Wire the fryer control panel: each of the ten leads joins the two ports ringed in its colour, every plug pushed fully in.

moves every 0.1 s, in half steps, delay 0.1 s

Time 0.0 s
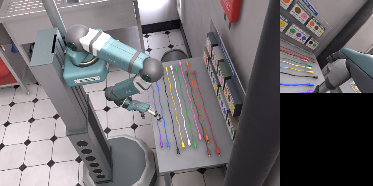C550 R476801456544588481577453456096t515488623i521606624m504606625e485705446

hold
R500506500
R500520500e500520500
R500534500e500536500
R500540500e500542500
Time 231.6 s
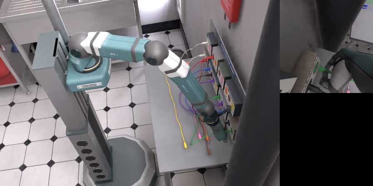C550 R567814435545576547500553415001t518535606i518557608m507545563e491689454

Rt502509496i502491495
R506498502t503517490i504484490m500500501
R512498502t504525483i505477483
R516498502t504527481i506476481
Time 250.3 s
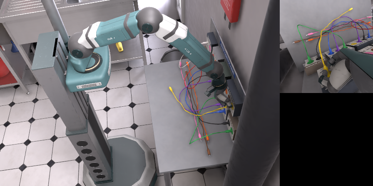C550 R570778445555562444481574564000t521536605i519557608m507545562e488662470

R504498500500500500500t500498500i500502500
R500500500t500496501i500504500
Rt499494501i500506499m500499503
R494498502t497494501i499505499m500498507
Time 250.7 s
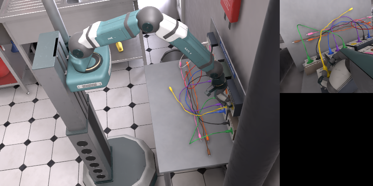C550 R570778445555562444481574564004t521534606i518560608m507545562e488661470

R474486512500498500500t497498500m500498507
R452474522500500500500i499500500m500500506
R442466526506516496500t499501500i500499500m500501505
R444468528512532494500t499500500i500500501m500501504
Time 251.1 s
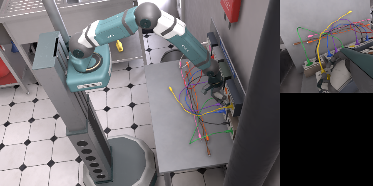C550 R565775448555562444481574564009t518529606i518565607m507543570e486655471

R456478526516542492500
R468486524518548490500
R472492524520548490500i500500499
R472496524522548490500
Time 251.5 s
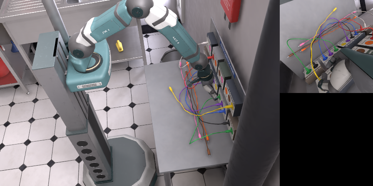C550 R553770454540566436511565575010t518530606i518565608m507544574e479645474

R470500528522548490500
R468504532524548488500
R466508534524548488500
R466514536526548490500
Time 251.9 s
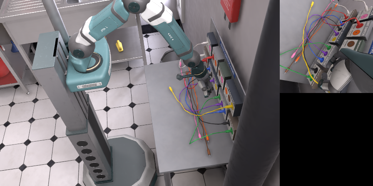C550 R546771460522575437544550575010t518530606i518565607m507544574e477641476

R464518540526546490500
R462524544528546490500
R460530548528546490500
R460536552530544490500
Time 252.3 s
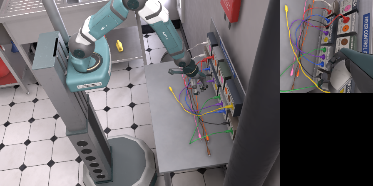C550 R539775468509584446569534564010t518530606i518565607m507544574e477641479

R458542558532542490500
R454548560532542490500
R452558566534540492500
R452564572536540492500
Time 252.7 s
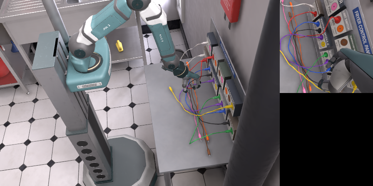C550 R528786482501595469590512541010t518530606i518565607m507544574e482647484

R450570576538536492500
R448576576536532494500
R450578576536528496500
R452580576536526498500
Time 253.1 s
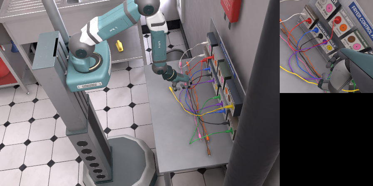C550 R518800497501600492598501520010t518530606i518565607m507544574e488658491

R454580576534522498500
R454580576534518500500
R452580576534518502500
R454578574534516502500
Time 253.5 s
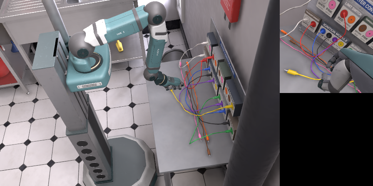C550 R507819516503598520600497501010t518529606i518565607m507544574e493686508

R462566562530512502500
R470550546522510502500
R482528526512504502500
hold
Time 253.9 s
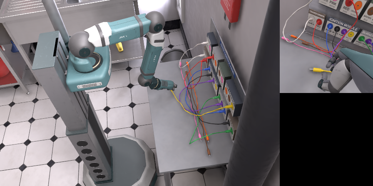C550 R499832529504592539600500492010t518529606i518565607m507544574e490700517

hold
hold
R516508508
R530518514
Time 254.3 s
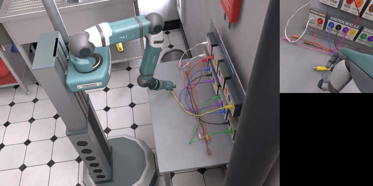C550 R499833529503592539600500492010t518529606i518565607m507544574e490701517

R528522512
R520522508
R512520504
R506518502
